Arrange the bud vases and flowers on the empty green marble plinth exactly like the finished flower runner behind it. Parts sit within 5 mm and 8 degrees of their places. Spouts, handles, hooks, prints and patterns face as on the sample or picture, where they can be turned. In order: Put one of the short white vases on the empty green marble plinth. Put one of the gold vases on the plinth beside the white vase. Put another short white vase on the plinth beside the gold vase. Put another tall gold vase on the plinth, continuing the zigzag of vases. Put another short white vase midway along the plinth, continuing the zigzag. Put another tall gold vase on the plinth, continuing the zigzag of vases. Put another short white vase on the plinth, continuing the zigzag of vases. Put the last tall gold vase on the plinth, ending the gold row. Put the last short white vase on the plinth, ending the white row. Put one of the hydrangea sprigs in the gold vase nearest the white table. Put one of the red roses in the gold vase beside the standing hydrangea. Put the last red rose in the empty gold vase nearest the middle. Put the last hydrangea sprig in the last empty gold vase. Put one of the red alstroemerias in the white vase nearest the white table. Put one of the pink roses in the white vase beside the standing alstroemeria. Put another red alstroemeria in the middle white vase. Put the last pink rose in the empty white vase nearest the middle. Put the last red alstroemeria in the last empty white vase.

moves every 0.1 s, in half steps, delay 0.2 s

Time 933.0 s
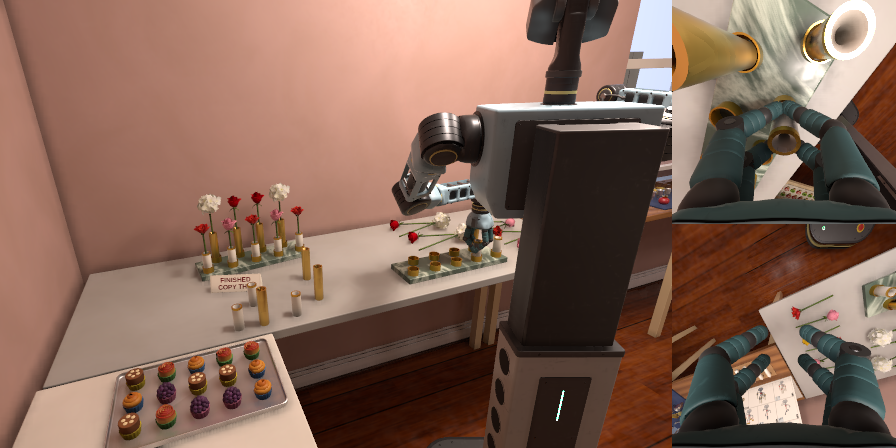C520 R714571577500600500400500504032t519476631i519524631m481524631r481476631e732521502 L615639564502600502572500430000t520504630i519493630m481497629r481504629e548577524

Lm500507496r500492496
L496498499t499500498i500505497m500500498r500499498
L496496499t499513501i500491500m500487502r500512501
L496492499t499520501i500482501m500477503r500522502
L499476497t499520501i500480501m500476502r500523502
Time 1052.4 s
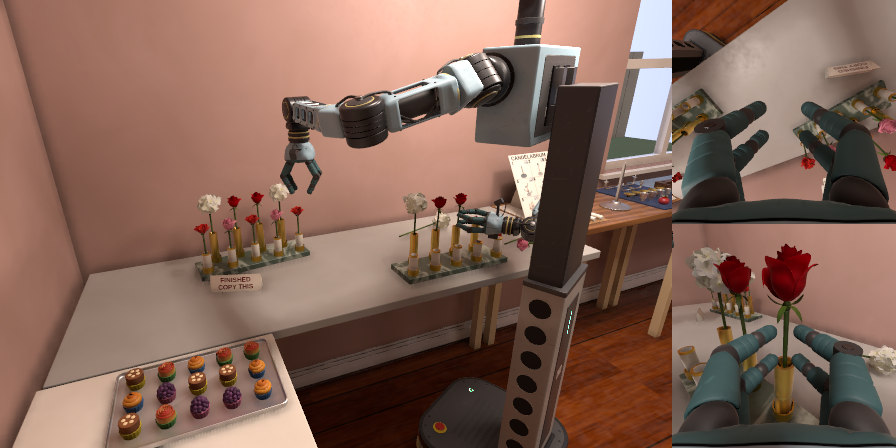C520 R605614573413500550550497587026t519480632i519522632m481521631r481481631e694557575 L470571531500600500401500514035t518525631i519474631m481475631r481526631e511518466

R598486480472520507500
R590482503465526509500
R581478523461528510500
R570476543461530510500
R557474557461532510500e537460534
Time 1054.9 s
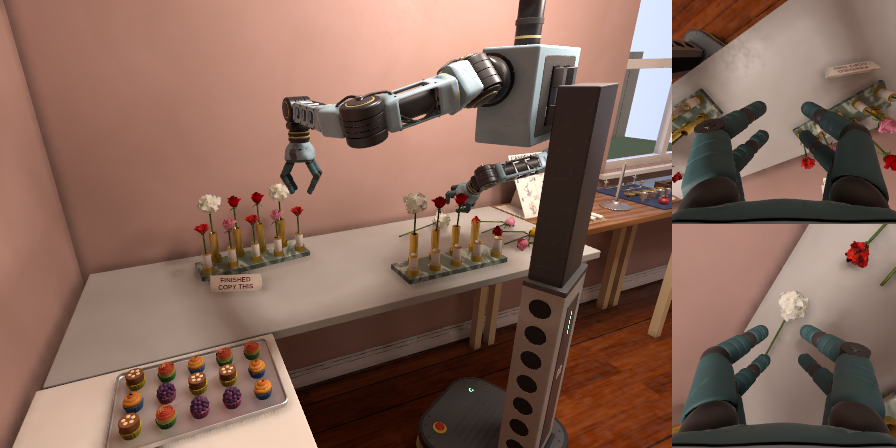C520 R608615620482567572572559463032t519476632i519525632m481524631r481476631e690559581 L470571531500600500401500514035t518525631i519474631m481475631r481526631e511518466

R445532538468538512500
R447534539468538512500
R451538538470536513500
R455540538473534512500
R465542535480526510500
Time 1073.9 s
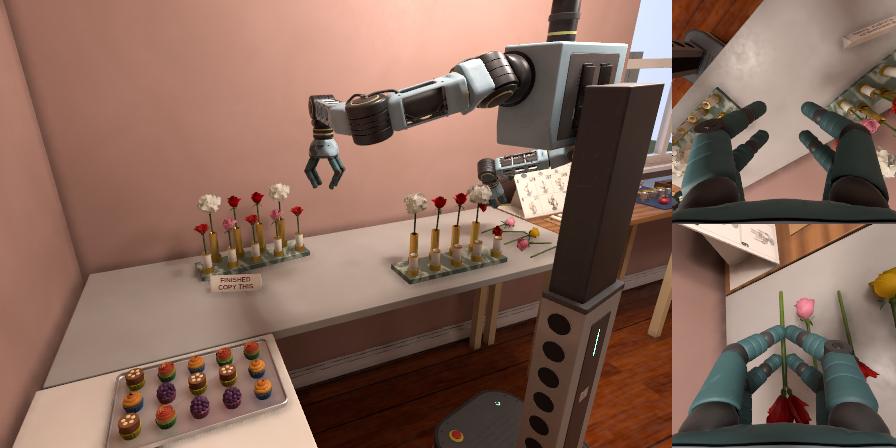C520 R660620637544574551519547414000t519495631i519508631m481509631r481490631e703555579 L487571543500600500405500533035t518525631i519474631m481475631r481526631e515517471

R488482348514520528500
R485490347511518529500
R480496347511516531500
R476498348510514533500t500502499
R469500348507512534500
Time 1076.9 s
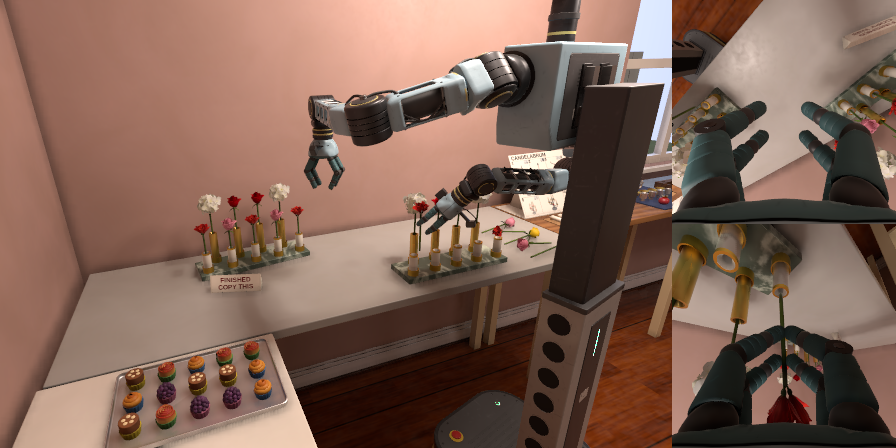C520 R561605538441573535450501413000t519494630i519508630m481509631r481491631e669567535 L486571543500600500405500533035t518525631i519474631m481475631r481526631e515518471

Ri500496499
hold
hold
hold
hold
R504504499497500503500
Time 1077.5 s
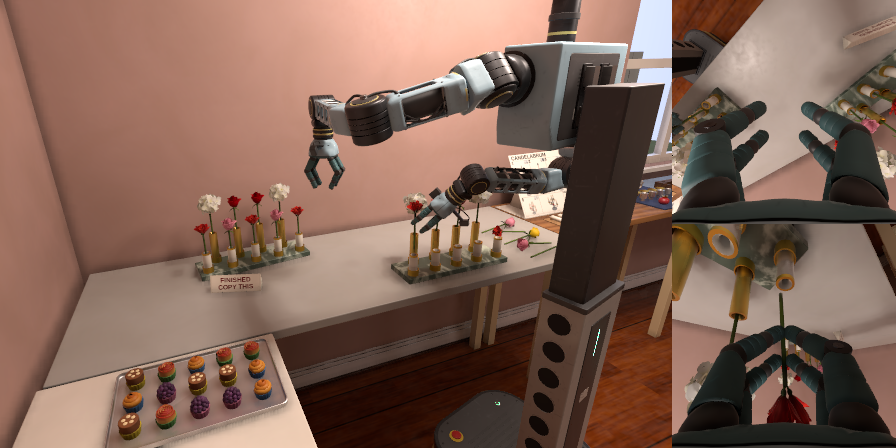C520 R559606541441573534450500413000t519494630i519507630m481509631r481491631e667567537 L487571543500600500405500533035t518525631i519474631m481475631r481526631e515518471

R505508498494500504500
R504510495494500506500
R504512495494500506500
R503518497
R503528499
R504544499497500501500
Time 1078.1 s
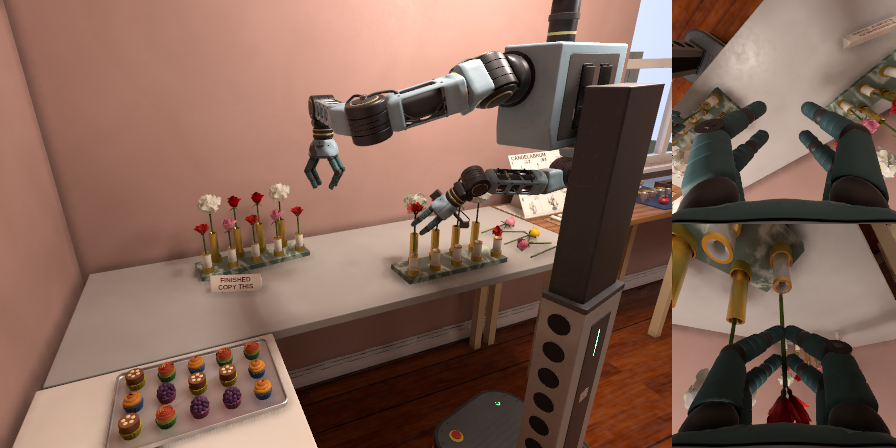C520 R560608540439572532450496413000t519494630i519507630m481509631r481491631e669567537 L487571543500600500405500533035t518525631i519474631m481475631r481526631e515518471

R504558501
R506568502497500501500
R507572504497500501500
R506560502
R506544500497500501500
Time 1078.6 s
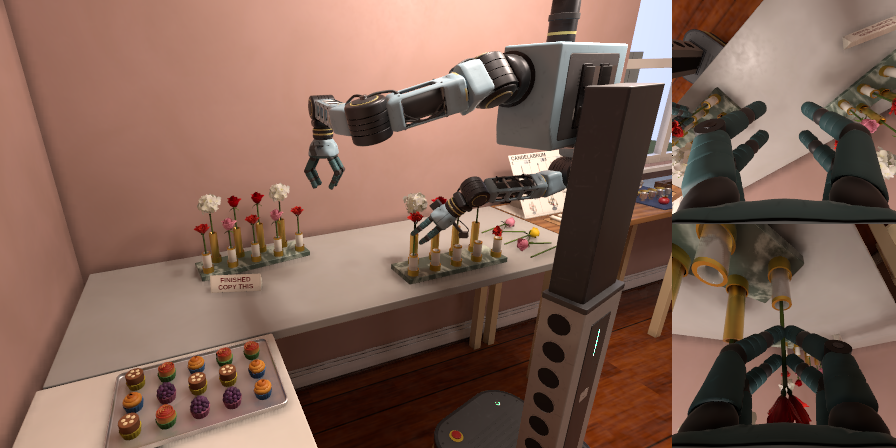C520 R560618540438572531450494414000t519494630i519507630m481509631r481491631e668567538 L487571543500600500405500533035t518525631i519474631m481475631r481526631e515518471

R504524499
hold
hold
hold
hold
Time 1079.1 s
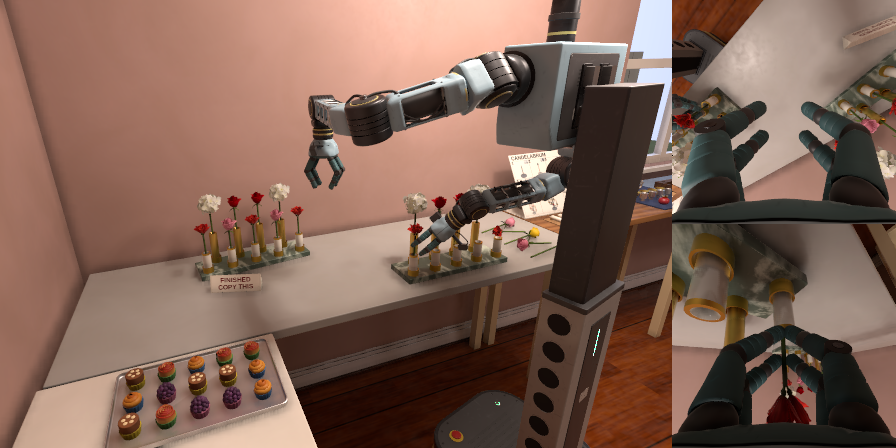C520 R560625540438572530450493414000t519494630i519507630m481509631r481491631e668567538 L487571543500600500405500533035t518525631i519474631m481475631r481526631e515518471

hold
hold
Ri500497499
R505500498t500497500i500501499m500500498r500501499
Rt500488501i500511501m500508500r500492500
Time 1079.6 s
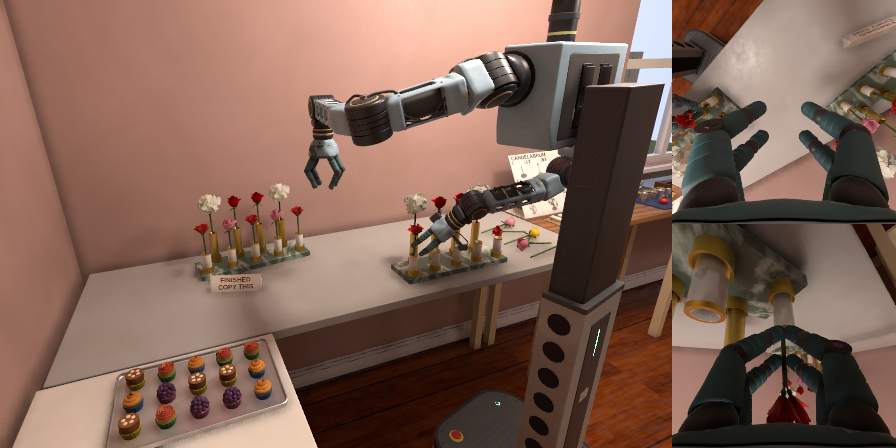C520 R560625540438572530450493414000t519494630i519507630m481509631r481491631e668567538 L487571543500600500405500533035t518525631i519474631m481475631r481526631e515518471

R510500495t500482501i500518501m500514500r500486501
R523498489t500483501m500513501r500486501
R541498478t500490500m500509500r500491500
R570498467503496492500
R598498461505492485500t500500499i500501500
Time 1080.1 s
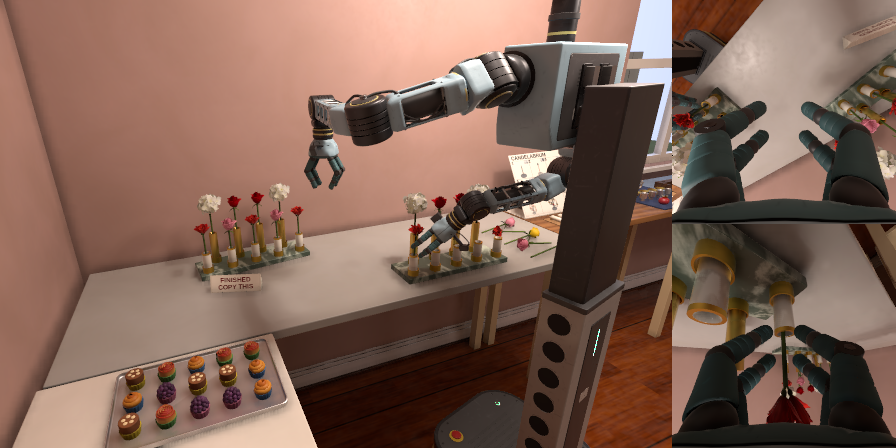C520 R562625539438572530450493414030t519476632i519523631m481521631r481478631e670567538 L487571543500600500405500533035t518525631i519474631m481475631r481526631e515518471

R622498470506488475500t500501500
R636498485509486467500
R644498507512484460500t500501500
R643498526512484458500i500499500
R641498540511484455500
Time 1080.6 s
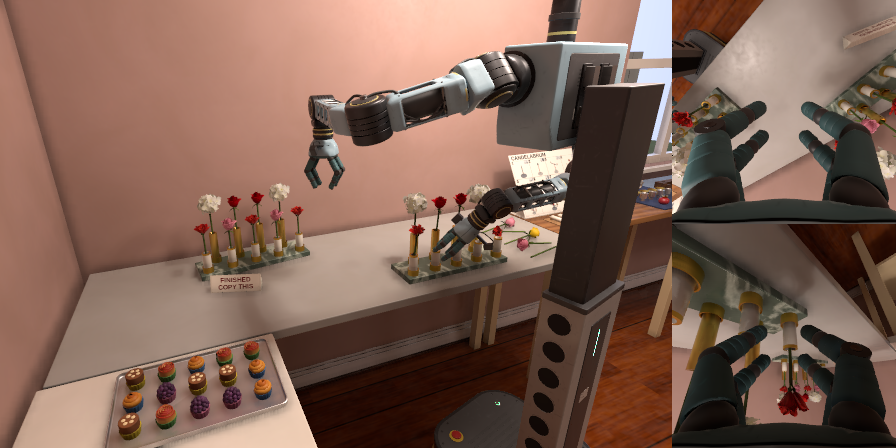C520 R583625534446579529456502410033t519475631i519525631m481524631r481476631e687567538 L487571543500600500405500533035t518525631i519474631m481475631r481526631e515518471

R638498549512484453500
R635498557512486453500
R633500562512486453500
R634500567512488453500
R630500570512488453500
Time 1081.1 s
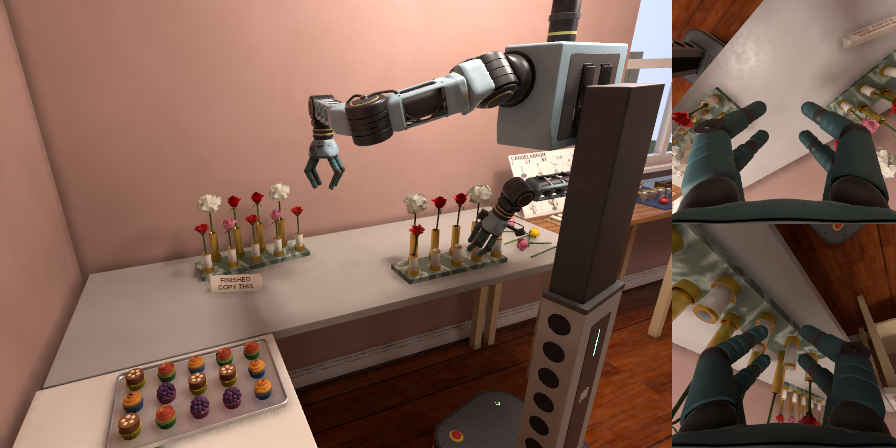C520 R610625542469590531469521407032t519476631i519524631m481524631r481476631e702563545 L487571543500600500405500533035t518525631i519474631m481475631r481526631e515518471

R630500572512488451500
R629502574512488451500
R629502574510490451500
R629504576510490451500
R627504575509490450500
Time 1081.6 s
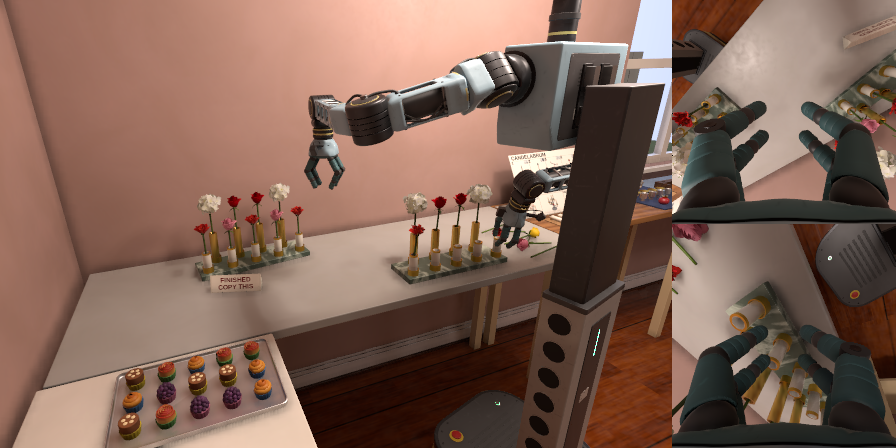C520 R639625558498593536489536407032t519476631i519524631m481524631r481476631e713558555 L487571543500600500405500533035t518525631i519474631m481475631r481526631e515518471

R626506577509490450500
R625506579509492450500
R625508579509492450500
R625510581507492449500
R622514582507492449500
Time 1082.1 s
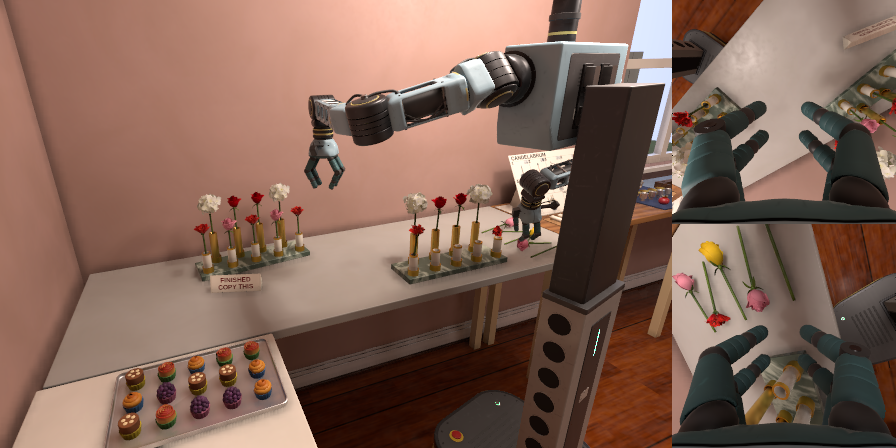C520 R664626573525587542508542409032t519476631i519524631m481524631r481476631e720551563 L487571543500600500405500533035t518525631i519474631m481475631r481526631e515518471

R616518580505494453500
R607522577503496459500
R584526564503498473500
R557528549
R532522530
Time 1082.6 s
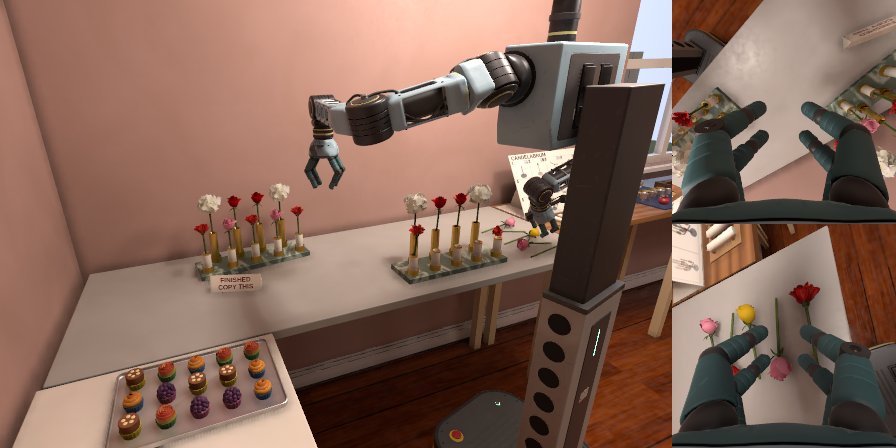C520 R685630587546576546523540411032t519476631i519524631m481524631r481476631e723545570 L487571543500600500405500533035t518525631i519474631m481475631r481526631e515518471

R516514516501500498500
hold
hold
hold
hold
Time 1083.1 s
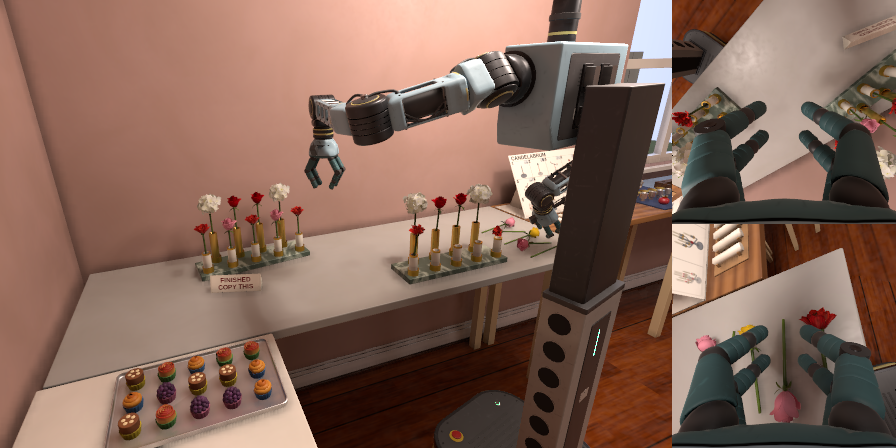C520 R690633593549574547525540412032t519476631i519524631m481524631r481476631e723545571 L487571543500600500405500533035t518525631i519474631m481475631r481526631e515518471

hold
R499510502500498500500t500505500i500494499m500495500r500504500
R494520504500496500500
R490536509i500494500r500504500
R485546514t500505500i500495500m500495500r500504500
R483552518t500505500i500496500m500495500r500504500
R483552518499498502500i500495500r500504500
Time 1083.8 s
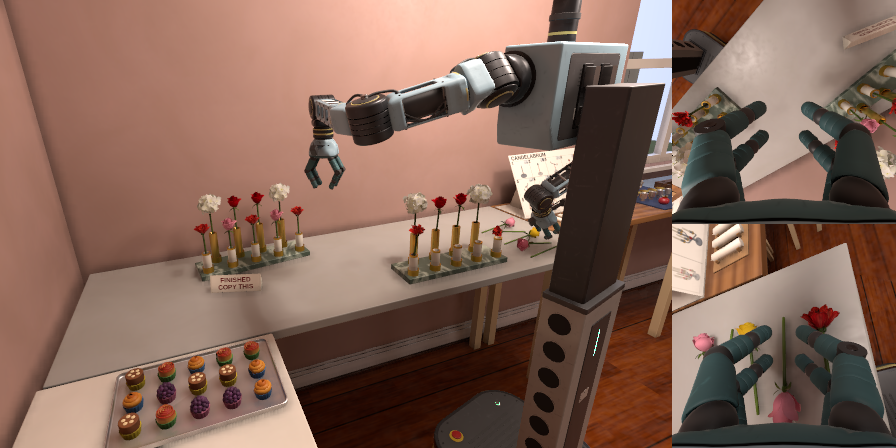C520 R689638594549573548527539412020t519481631i519518631m481519631r481480631e721548570 L487570543500600500405500533035t518525631i519474631m481475631r481526631e515518471

R487542514t500505500i500495500m500495500r500504500
R490532509t500505500m500495500r500504500
Rt500505500i500495500r500504500
R499510502t500505500i500495500m500495500r500504500
Rt500505500i500495500m500495500r500504500
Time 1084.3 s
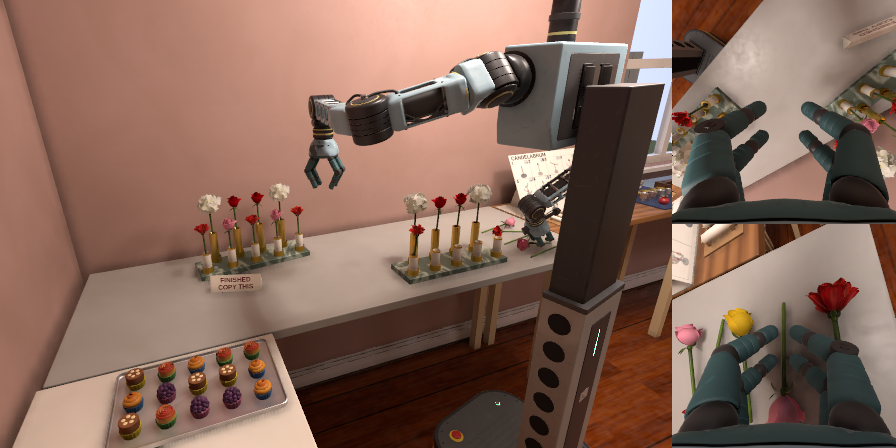C520 R686646597548574548527539412008t519488631i519512631m481513631r481485631e715553569 L487571543500600500405500533035t518525631i519474631m481475631r481526631e515518471

Rt500505500i500495500m500495500r500504500
Rt500504500i500495500m500495500r500502500
Rt500501499i500497499m500497499r500503499
Rt500502498i500496497m500496497r500505498
R500496500i500496497
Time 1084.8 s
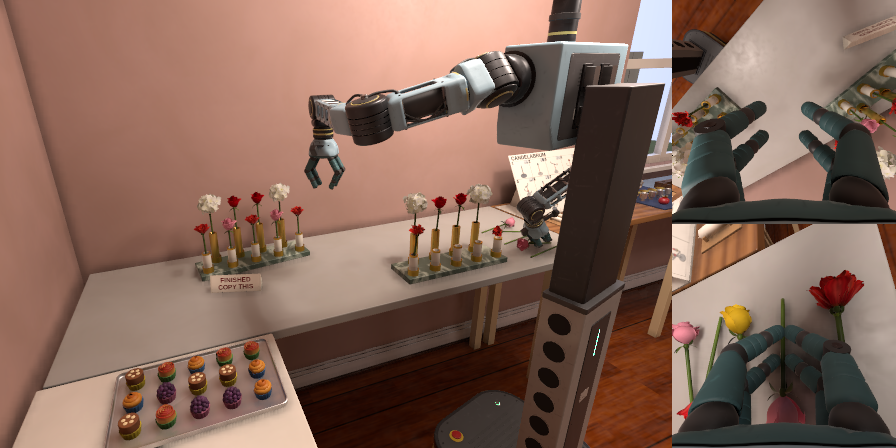C520 R686646597548574548527539412000t519494632i519507632m481508632r481488631e715553569 L487571543500600500405500533035t518525631i519474631m481475631r481526631e515518471

R501480498m500496498
R499460496502500501500r500504498
R489444483506502508500
R476434471509504516500
R457432452514506526500
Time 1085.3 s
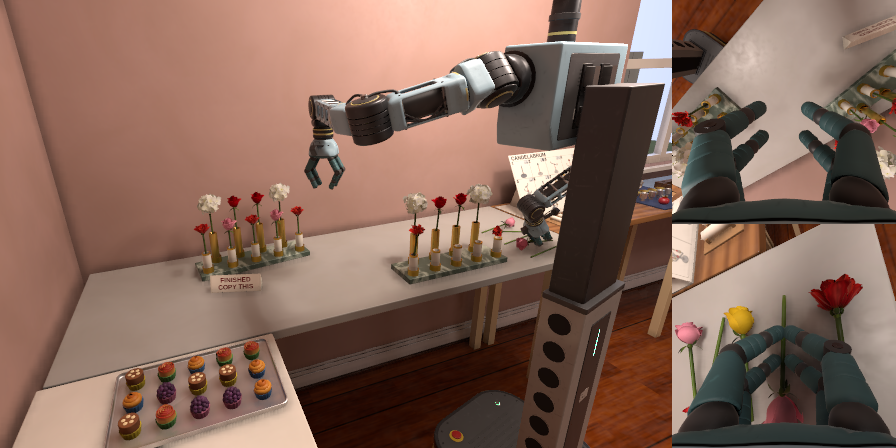C520 R686643597547574548527540412000t519494630i519507630m481508631r481489631e717551570 L487571543500600500405500533035t518525631i519474631m481475631r481526631e515518471

R444430436517508536500
R428434425517508542500
R421436420518508546500
R415440416515508548500
R409444414513508549500
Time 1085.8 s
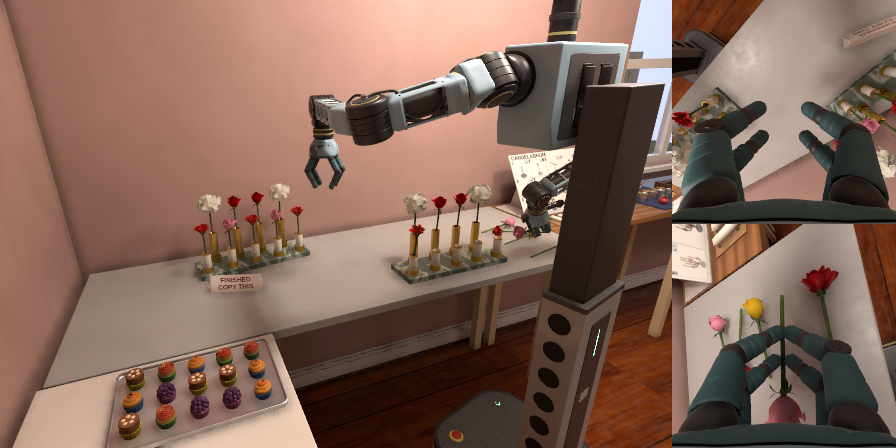C520 R674628585532578554512553416000t519494630i519507630m481508631r481489631e722548566 L487571543500600500405500533035t518525631i519474631m481475631r481526631e515518471

R402448416510508550500
R399450417508506551500
R394452420506506551500
R392454421502506551500
R388458426500506551500
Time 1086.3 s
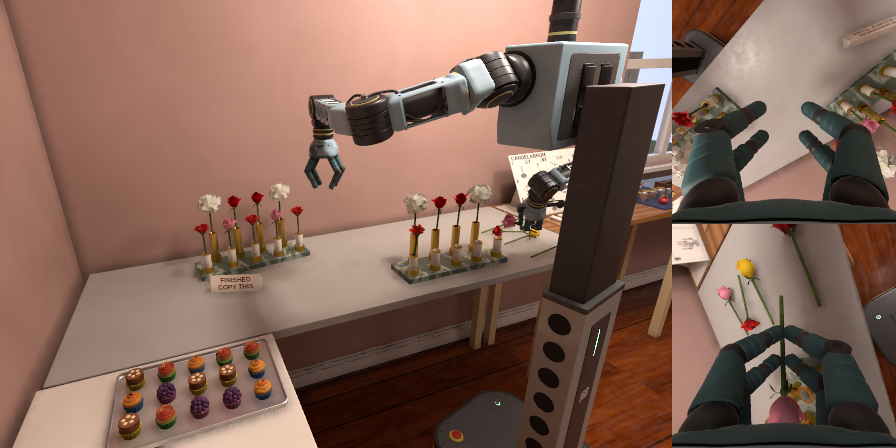C520 R656619570510581558491559420000t519494630i519507630m481508631r481489630e720552558 L487571543500600500405500533035t518525631i519474631m481475631r481526631e515518471

R386460432495506551500
R382464437493506551500
R378466442491506550500
R376470447488506549500
R375472451485506550500
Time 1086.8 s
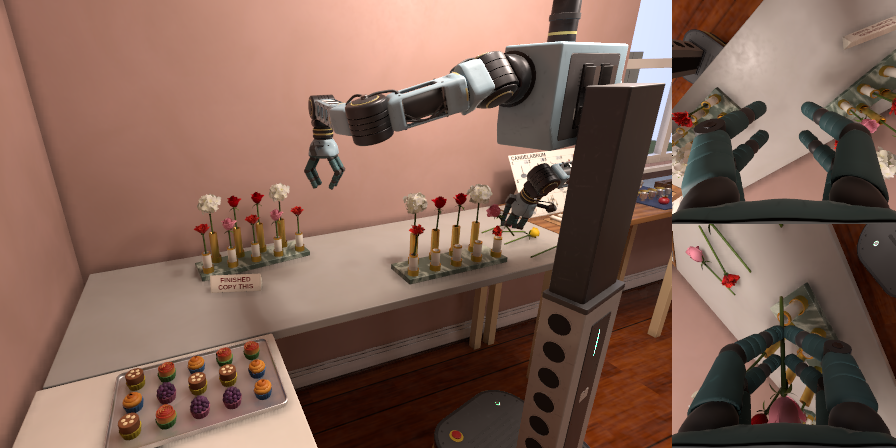C520 R633611556485581557468551420000t519494630i519507630m481508631r481489630e711559548 L487571543500600500405500533035t518525631i519474631m481475631r481526631e515518471

R374476455481508549500
R374480461479508548500
R375484470478510545500
R377490477476510545500
R380498487475512542500
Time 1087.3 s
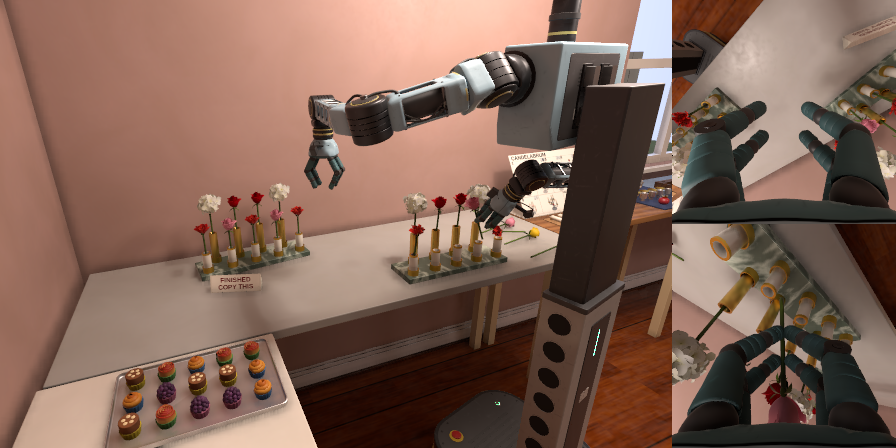C520 R607606546463578550450529418000t519494630i519507630m481508631r481489630e699564541 L487571543500600500405500533035t518525631i519474631m481475631r481526631e515518471

R387506495476512538500
R409512507482508528500
R432518513488504517500
R459516514493502508500
R480512510
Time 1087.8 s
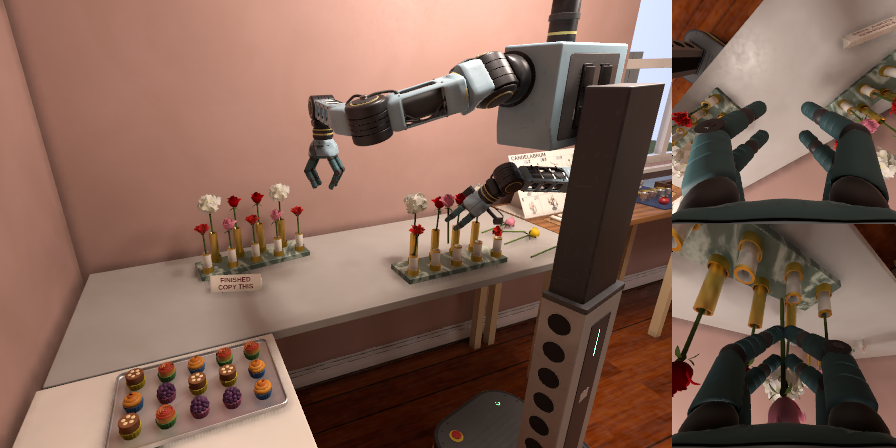C520 R584606545447573543439503420000t519494630i519507630m481508631r481489630e686567539 L487571543500600500405500533035t518525631i519474631m481475631r481526631e515518471

Ri500497499
R499502504
hold
hold
hold
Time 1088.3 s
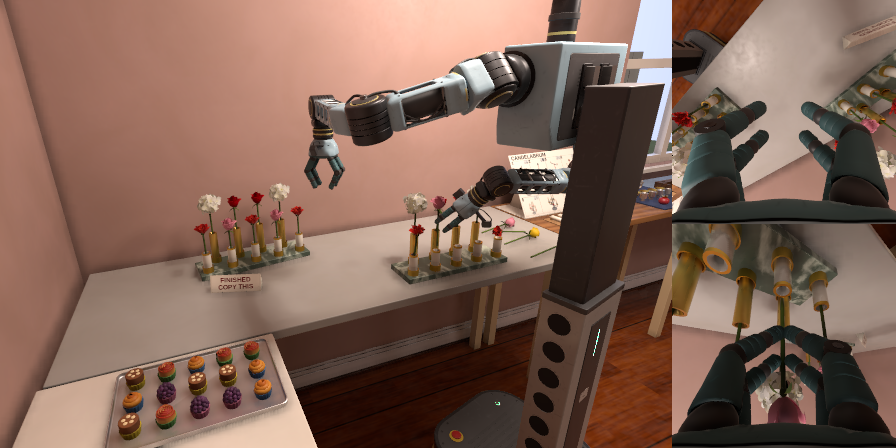C520 R579608546446573542439500421000t519494630i519507630m481508631r481489630e684567540 L487571543500600500405500533035t518525631i519474631m481475631r481526631e515518471

R502506501499500502500
R502516501497500503500
R502524501
R502532501
R504546501
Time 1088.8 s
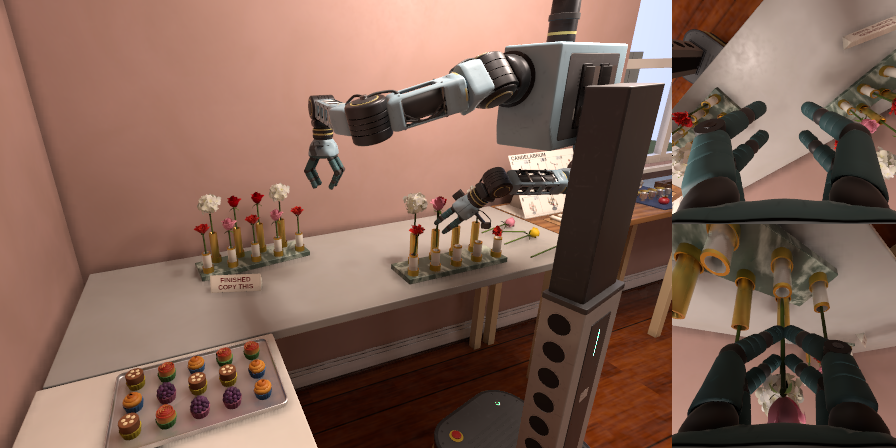C520 R579611547445573541439498421000t519494630i519507630m481508631r481489630e684567540 L487571543500600500405500533035t518525631i519474631m481475631r481526631e515518471

R503560499
R504570499
R504572499
R504560499
R504544499
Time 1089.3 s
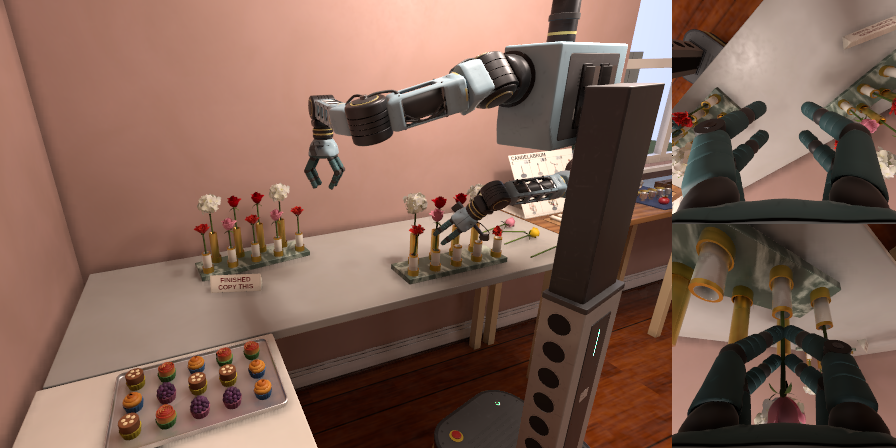C520 R579622547445573541439498421000t519494630i519507630m481508631r481489630e683568541 L487571543500600500405500533035t518525631i519474631m481475631r481526631e515518471

R503526499
hold
hold
hold
hold
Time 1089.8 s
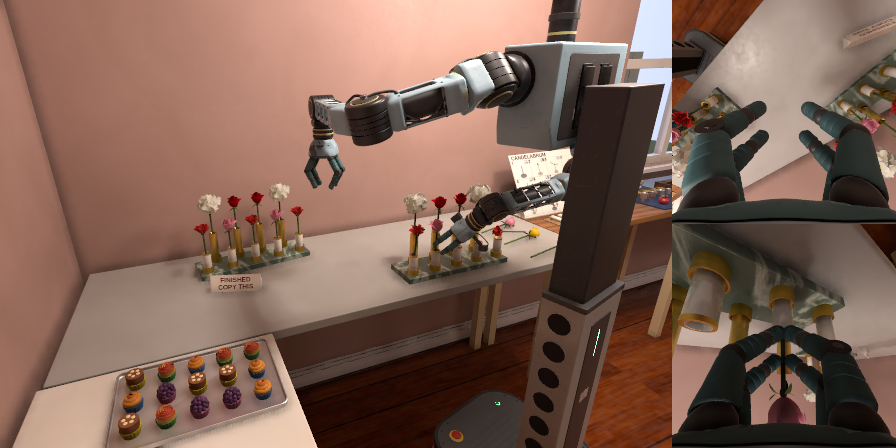C520 R579628547445573541439498421000t519494630i519507630m481508631r481489630e682568541 L487571543500600500405500533035t518525631i519474631m481475631r481526631e515518471

hold
hold
R504500499t500500499i500498499m500498499r500502499
R505500498t500493501i500506500m500505500r500496500
Rt500485501i500514501m500513501r500489501
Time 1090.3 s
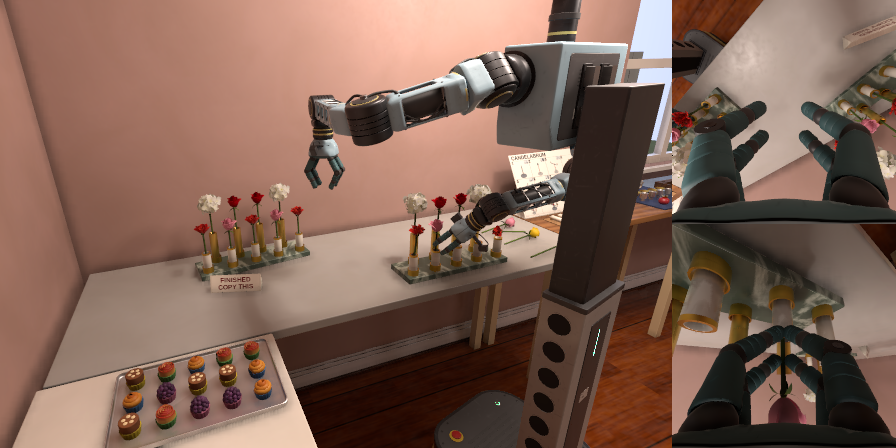C520 R579628546445573541439498421000t519493630i519507630m481508631r481489630e682568541 L487571543500600500405500533035t518525631i519474631m481475631r481526631e515518471

R508500494t500484501i500516501m500515501r500487501
R520498486m500512500
R536498474i500507500
R556498466501498496500
R572498463501496492500
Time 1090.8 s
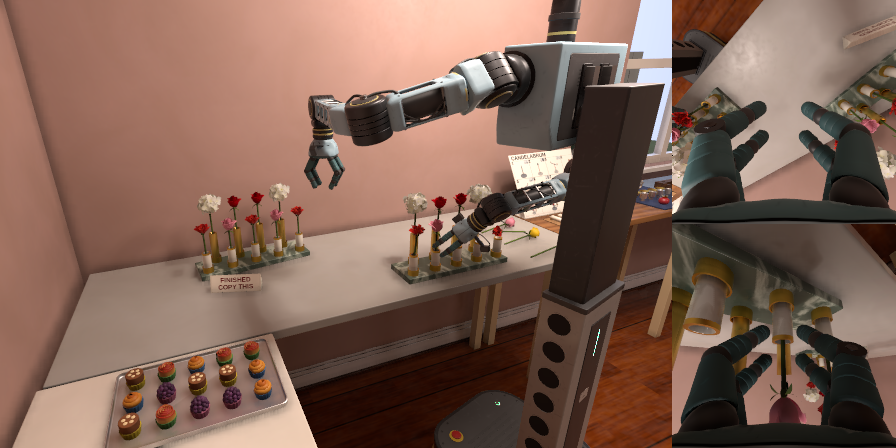C520 R581628545445573541439498421030t519477631i519523631m481523631r481477631e684568540 L487571543500600500405500533035t518525631i519474631m481475631r481526631e515518471

R594496473502490482500
R614492488503486472500
R628490508505482461500
R635488527504480457500e582476545
R634488546505480455500
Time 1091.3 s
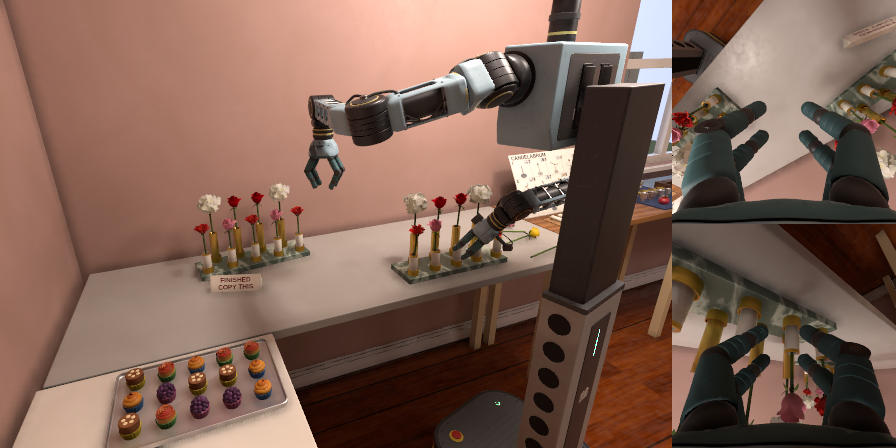C520 R603627541454581538446509416032t519476631i519524631m481524631r481476631e697565541 L487571543500600500405500533035t518525631i519474631m481475631r481526631e515518471

R630488559505480455500
R627488569505480455500
R622488575505482453500
R620488583507482454500
R613490589507482454500
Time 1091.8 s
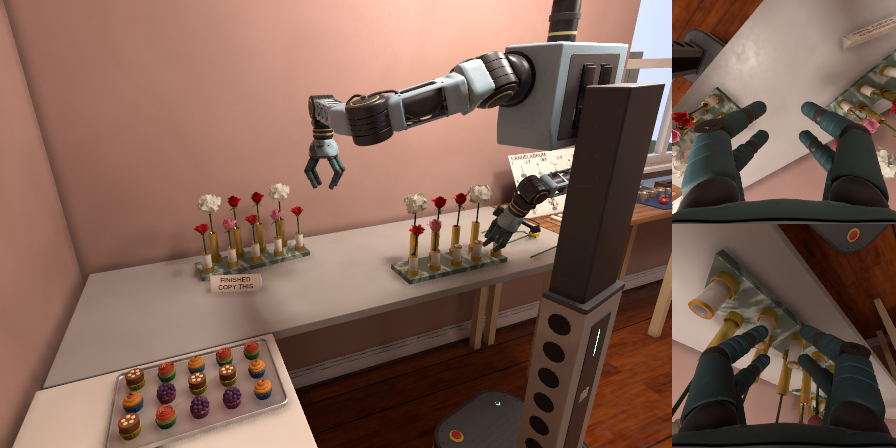C520 R626625551473590535462524411032t519476631i519524631m481524631r481476631e712558553 L487571543500600500405500533035t518525631i519474631m481475631r481526631e515518471

R609492594507482454500
R606492599508484452500
R602494604508484452500
R599496608508486452500
R593498612506486451500
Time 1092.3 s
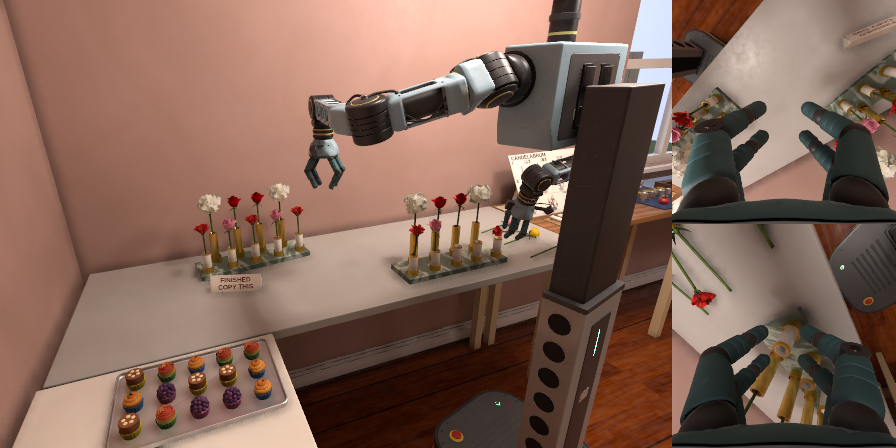C520 R648623570497593538483537409032t519476631i519524631m481524631r481476631e720550566 L487571543500600500405500533035t518525631i519474631m481475631r481526631e515518471

R588502614506486451500
R582504619506486451500
R577508621506488451500
R572512624506488451500
R565516626506488451500
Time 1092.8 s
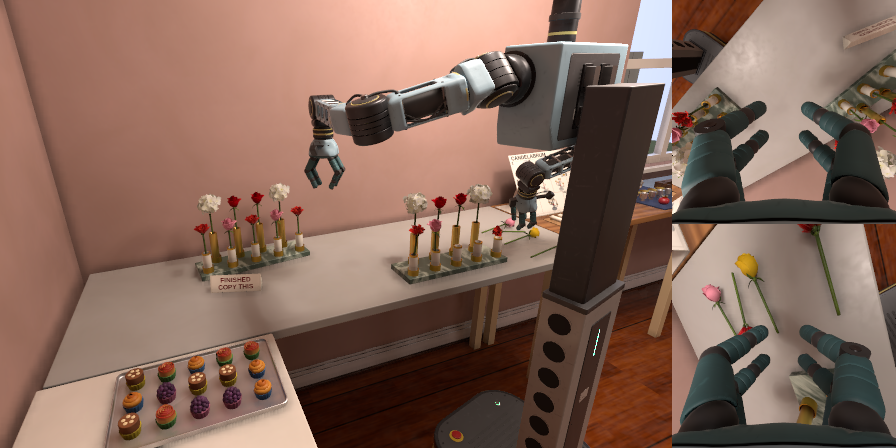C520 R666624593523587543505543410032t519476631i519524631m481524631r481476631e722543576 L487571543500600500405500533035t518525631i519474631m481475631r481526631e515518471

R557524623505488453500
R545530615505490460500
R530536593503494472500
R515536568504496482500
R505526540503498492500
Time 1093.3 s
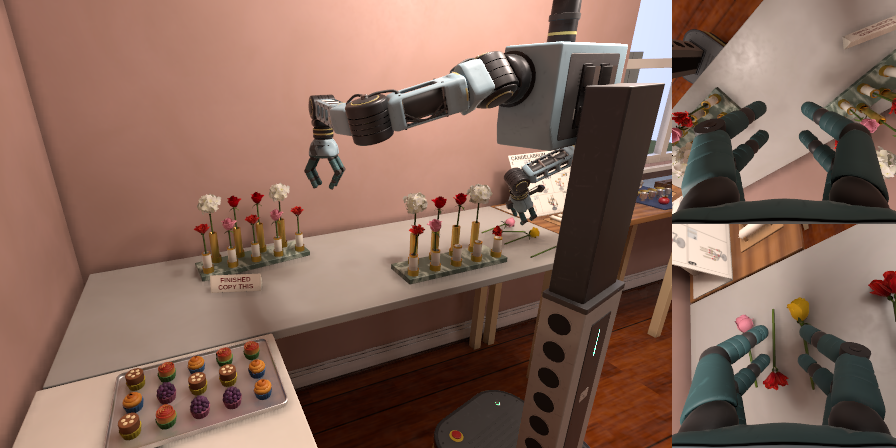C520 R677629617545576548525541412032t519476631i519524631m481524631r481476631e716545581 L487571543500600500405500533035t518525631i519474631m481475631r481526631e515518471

R502516520
hold
hold
hold
hold
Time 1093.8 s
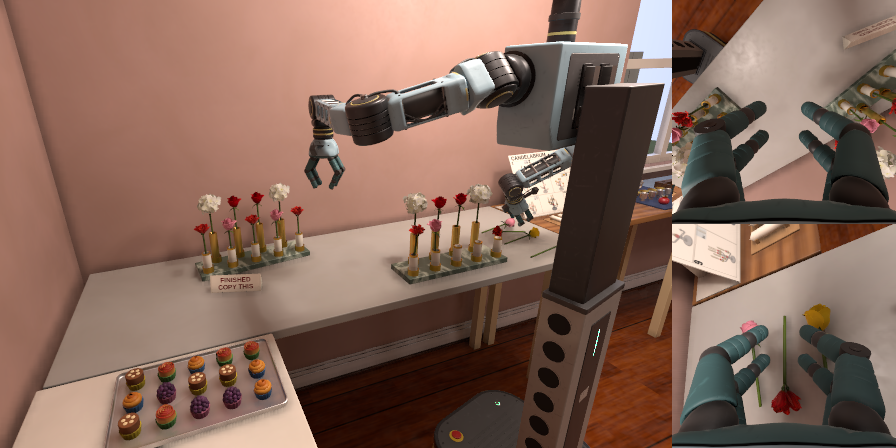C520 R677632622547574549527541413032t519476631i519524631m481524631r481476631e713547582 L487571543500600500405500533035t518525631i519474631m481475631r481526631e515518471

R501500498
hold
R499500497
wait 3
R497510501t500505500i500495500m500495500r500506500
R492522504
R486536510t500505500i500495500r500506500
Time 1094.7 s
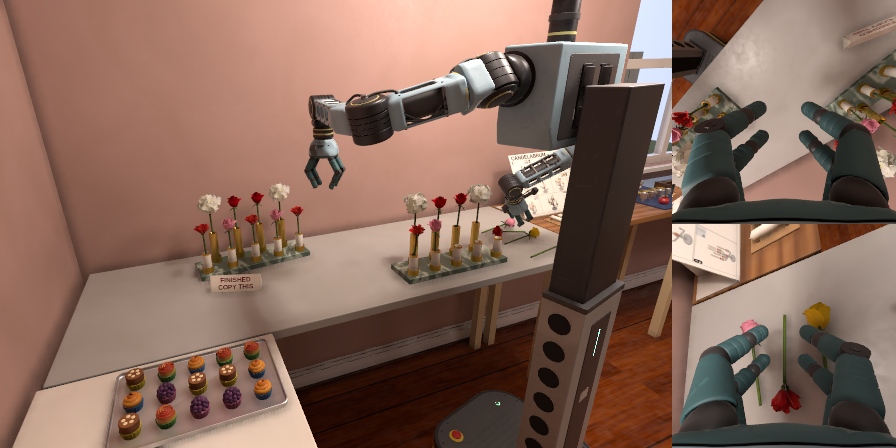C520 R677632622547574549527541413031t519476631i519524631m481524631r481476631e712548582 L487571543500600500405500533035t518525631i519474631m481475631r481526631e515518471

R482546515t500505500i500495500m500495500r500506500
R482552517t500505500i500495500m500495500r500506500
R483552518t500505500i500495500r500506500
R487544514t500505500i500495500m500495500r500506500
R490532509t500505500i500495500m500495500r500506500
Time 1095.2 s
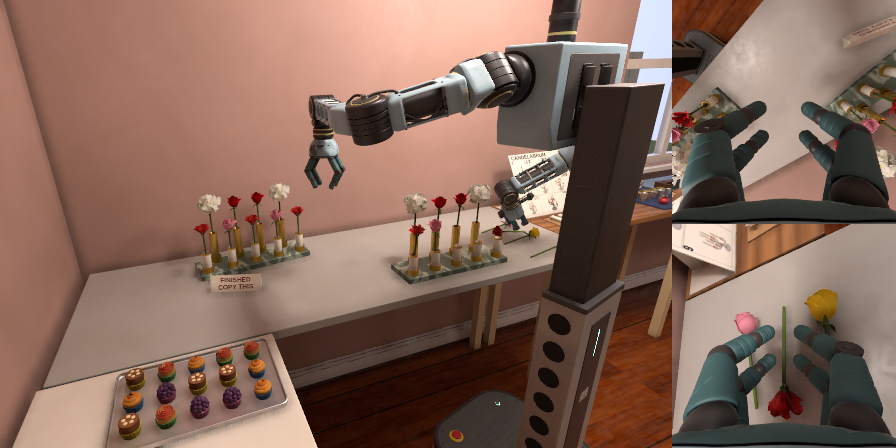C520 R674640625547574549527541413016t519485631i519516631m481517631r481485631e705553581 L487571543500600500405500533035t518525631i519474631m481475631r481526631e515518471

R494518504t500505500i500495500r500506500
Rt500505500i500495500m500495500r500506500
Rt500505500i500495500m500495500r500501499
R501502498t500505500i500495500m500495500
Rt500501499i500498499m500498499r500505498
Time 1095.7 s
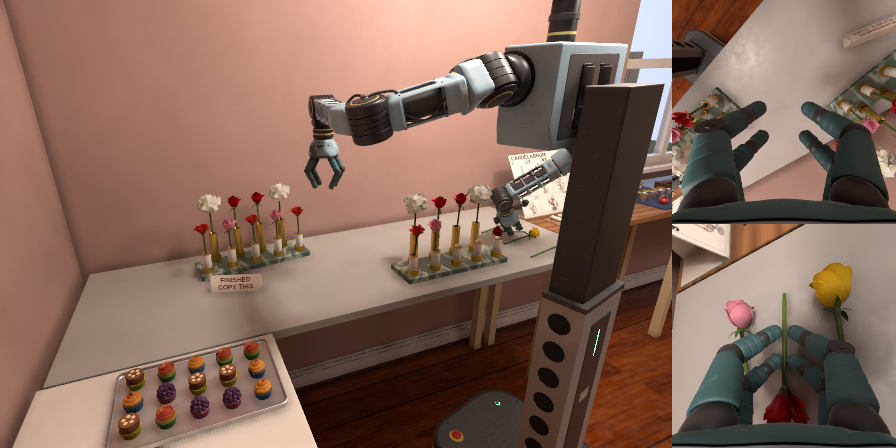C520 R672646627547573549527541413001t519492631i519510631m481511631r481491632e701555580 L487571543500600500405500533035t518525631i519474631m481475631r481526631e515517471

Rt500503498i500494497m500494497r500511496
Rt500502498i500496497m500496497r500509497
R503496499i500496498m500496498
R503478499
R502454494503502503500
R501432484508504513500
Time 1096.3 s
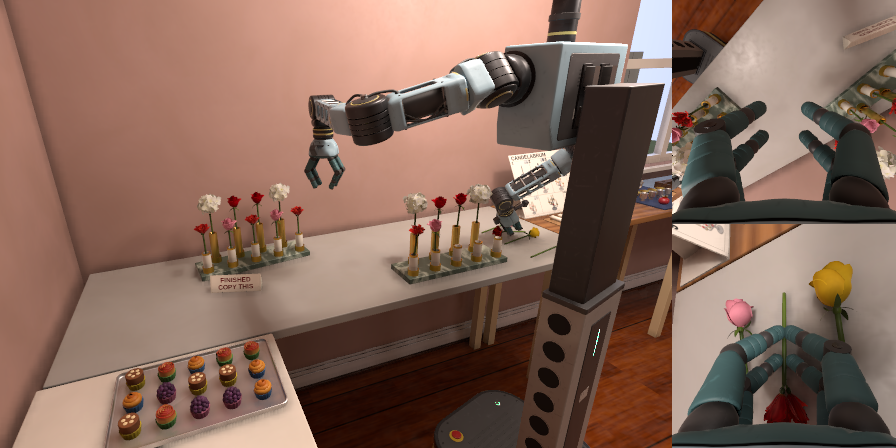C520 R672645627547574549527541413000t519494630i519507630m481510631r481491631e702555580 L487571543500600500405500533035t518525631i519474631m481475631r481526631e515518471

R502418469517508525500
R500418451523510533500
R497422434527512539500
R492432417526512541500
R487440407525510544500
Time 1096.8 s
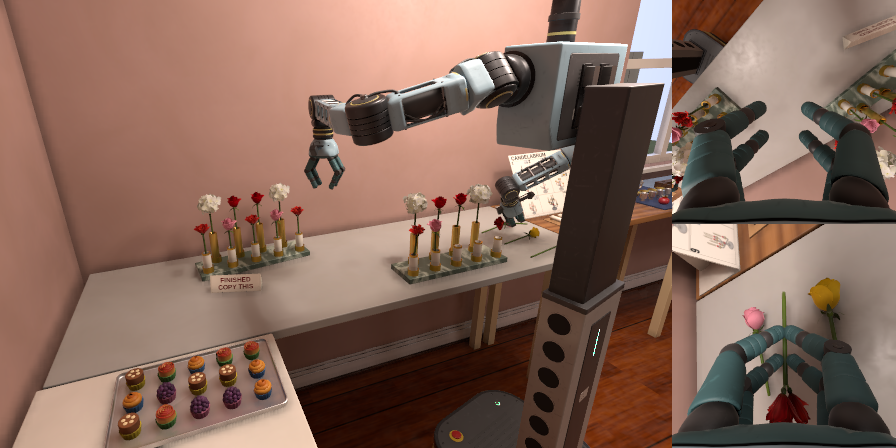C520 R671631620537575555515553417000t519494630i519507630m481510631r481492631e714547580 L487570543500600500405500533035t518525631i519474631m481475631r481526631e515518471

R482446399524510546500
R475452392522508548500
R469456388519508549500
R463460384517506550500
R453462383512506551500
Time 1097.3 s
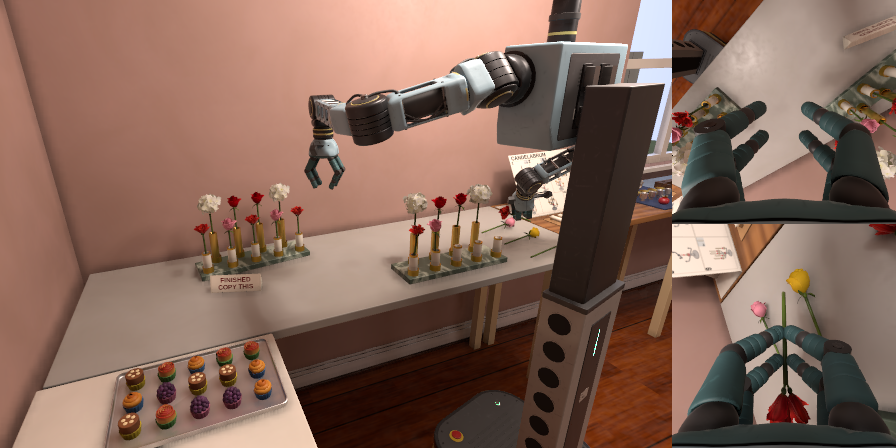C520 R668621603520574564494566425000t519494630i519507630m481510631r481492631e724542574 L487571543500600500405500533035t518525631i519474631m481475631r481526631e515518471

R445462382510506552500
R434462383505506553500
R425462386503504554500
R415464391499504552500
R406464396495504553500
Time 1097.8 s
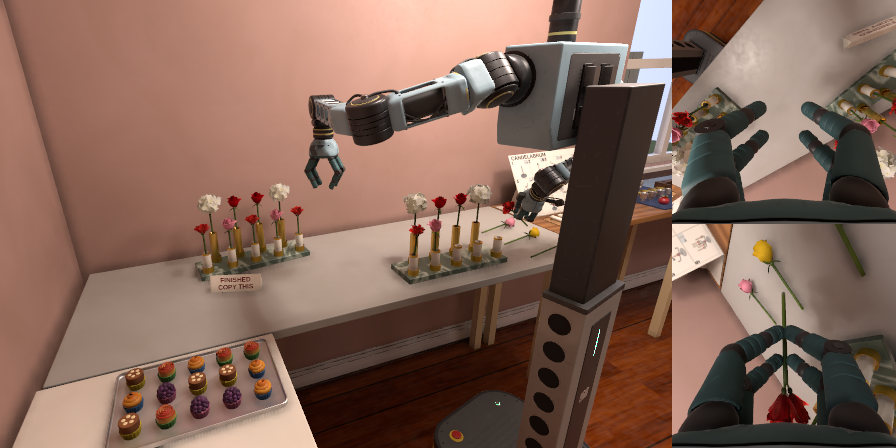C520 R657613580497573569468564431000t519494630i519507630m481510631r481492631e725546564 L487571543500600500405500533035t518525631i519474631m481475631r481526631e515518471

R400466403489504551500
R393468411485506550500
R387472421481506549500
R382476432478508547500
R377482445474508546500
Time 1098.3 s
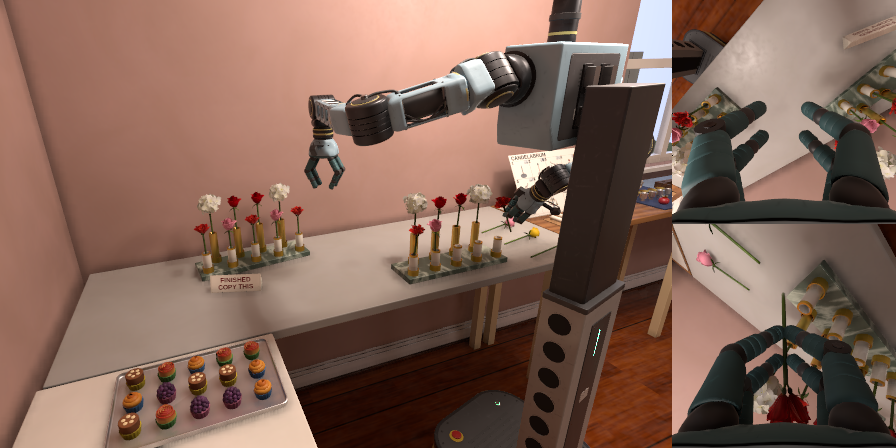C520 R637607560475571565446545429000t519494630i519507630m481510631r481492631e719554552 L487571543500600500405500533035t518525631i519474631m481475631r481526631e515518471

R376488460471510543500
R379496478467510540500
R386502493469512536500
R404508508474508527500e441526501
R429512516482506517500
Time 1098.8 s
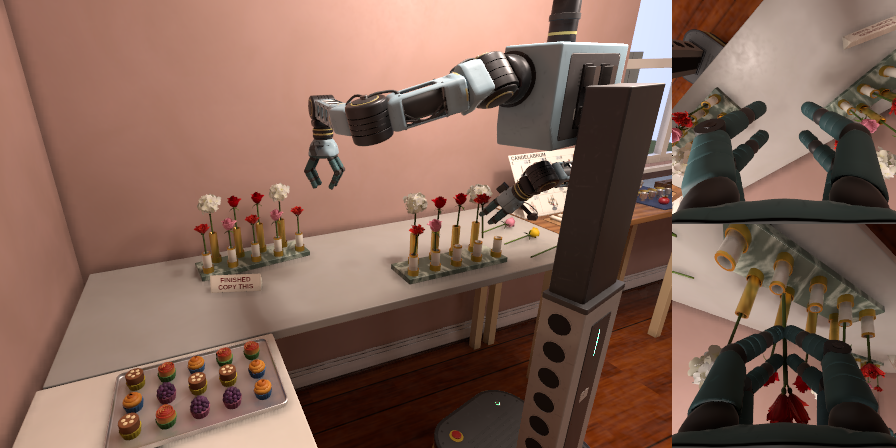C520 R610604551457572554430511429000t519494630i519507630m481510631r481492631e706562544 L487571543500600500405500533035t518525631i519474631m481475631r481526631e515518472

R454510516
R475508511
R490504505
hold
hold
